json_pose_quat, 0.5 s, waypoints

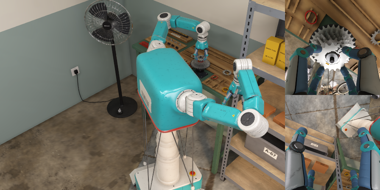R 254 -299 260, 0 0 -100, 0 100 0, 126, tips 0 -73 123, 72 0 123, 0 72 123, -72 0 123. L 375 304 140, 0 0 -100, 97 24 0, 57, tips 0 35 123, 38 0 124, 0 -35 123, -35 0 123. Base. Camera -471 -1231 1263, 20 74 -64, 95 -31 -7
{"right": {"position": [0.254, -0.299, 0.260], "rotation": [0.001, 0.000, -1.000, -0.001], "gripper": 0.126, "thumb": [0.000, -0.073, 0.123], "index": [0.072, 0.000, 0.123], "middle": [0.000, 0.072, 0.123], "ring": [-0.072, 0.000, 0.123]}, "left": {"position": [0.375, 0.304, 0.140], "rotation": [0.001, -0.615, -0.789, 0.000], "gripper": 0.057, "thumb": [0.000, 0.035, 0.123], "index": [0.038, 0.000, 0.124], "middle": [0.000, -0.035, 0.123], "ring": [-0.035, 0.000, 0.123]}, "base": [0.000, 0.000, 0.000]}

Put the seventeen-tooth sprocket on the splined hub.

{"left": {"position": [0.375, 0.304, 0.127], "gripper": 0.042, "thumb": [0.000, 0.021, 0.119], "index": [0.014, 0.000, 0.117], "middle": [0.000, -0.014, 0.117], "ring": [-0.015, 0.000, 0.117]}}
